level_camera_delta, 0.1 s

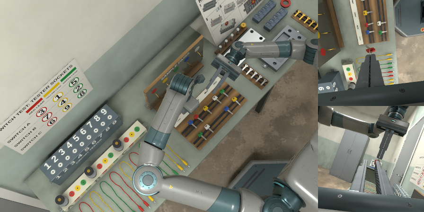R 97 1529 635, -51 -27 -82, -79 -22 57, 20. L -23 1489 526, 0 100 0, 71 0 -71, 1. Base. Camera 1813, -8 94 34, 100 8 0

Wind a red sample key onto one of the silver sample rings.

R504535497537483502500 L468500465500500500499 B500500500
